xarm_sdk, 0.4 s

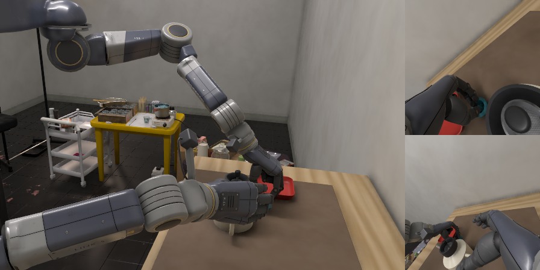R 560 -25 1030, -5 91 -42, 100 6 1, 96, tips 15 -10 124, 21 103 125, 4 103 125, -13 103 122, -28 101 104. L 627 178 906, 0 0 -100, -100 2 0, 10, tips 15 -35 124, 23 -59 125, 6 -60 125, -10 -40 66, -22 -39 59. Base. Camera 579 -669 1388, -14 92 -36, 99 16 5
right.set_servo_cartesian([559.9, -25.5, 1029.8, 178.5, -65.2, 94.6])
right.set_gripper_position(850)
right.move_thumb(15.5, -9.5, 123.9)
right.move_index(21.3, 102.6, 125.0)
right.move_middle(4.0, 102.6, 125.1)
right.move_ring(-12.6, 102.8, 121.8)
right.move_little(-28.1, 101.1, 104.1)
left.set_servo_cartesian([627.3, 178.4, 905.8, -179.9, -0.1, -91.2])
left.set_gripper_position(85)
left.move_thumb(15.3, -35.0, 124.0)
left.move_index(23.4, -58.9, 125.3)
left.move_middle(6.1, -60.3, 124.9)
left.move_ring(-9.8, -40.0, 65.8)
left.move_little(-21.5, -38.9, 59.3)
base.move(0.0, 0.0, 0.0)

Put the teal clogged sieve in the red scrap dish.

right.set_servo_cartesian([560.1, -25.5, 1029.7, 178.5, -65.2, 94.6])
right.set_gripper_position(849)
right.move_thumb(15.6, -8.8, 124.2)
right.move_index(21.4, 103.3, 125.3)
right.move_middle(4.1, 102.6, 125.0)
right.move_ring(-12.5, 102.9, 121.8)
right.move_little(-28.0, 101.9, 103.9)
left.set_servo_cartesian([627.7, 178.9, 909.6, -180.0, -0.1, -90.5])
left.set_gripper_position(0)
left.move_thumb(16.2, -50.6, 118.1)
left.move_index(22.4, -50.6, 122.3)
left.move_middle(6.1, -52.1, 121.7)
left.move_ring(-9.8, -40.2, 61.6)
left.move_little(-20.3, -39.0, 55.5)
base.move(-0.1, 0.0, 0.0)
